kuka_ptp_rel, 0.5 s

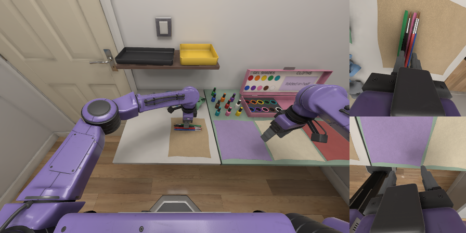R joints 110 94 83 120 -39 -128 59, 383 -419 157, -1 0 -100, 24 -97 0, 68. L joints 95 1 76 67 -51 -95 1, 525 -67 50, 0 -1 -100, -100 4 0, 21. Torso joints 658. Base. Head 0 50. Camera 127 -1 590, 64 0 -77, 0 -100 0

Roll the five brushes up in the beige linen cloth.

R: PTP_REL {A1 -4.12, A2 -17.56, A3 -2.77, A4 -6.92, A5 -7.37, A6 12.70, A7 -17.26}
R: GRIP(58.1)
L: PTP_REL {A1 -0.93, A2 1.21, A3 1.14, A4 -1.65, A5 -0.53, A6 -1.31, A7 -1.95}
L: GRIP(20.5)
